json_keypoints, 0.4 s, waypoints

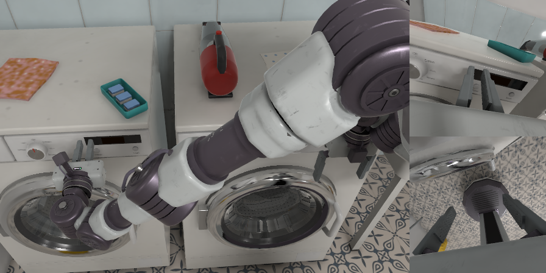R 316 18 774, 0 0 -100, 0 -100 0, 104. L 429 661 823, 100 5 0, 5 -100 0, 16. Camera -221 401 1457, 71 -5 -70, -7 -100 0
{"right": {"points": [315.9, 18.6, 893.8, 315.7, 80.4, 773.7, 315.6, -43.6, 773.9]}, "left": {"points": [308.7, 655.1, 823.0, 429.4, 642.8, 822.9, 427.7, 678.8, 822.8]}}

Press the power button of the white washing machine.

{"right": {"points": [316.3, 18.8, 852.3, 316.2, 80.7, 732.3, 316.1, -43.3, 732.4]}, "left": {"points": [308.4, 655.6, 782.2, 429.2, 643.1, 781.8, 427.5, 679.1, 781.7]}}
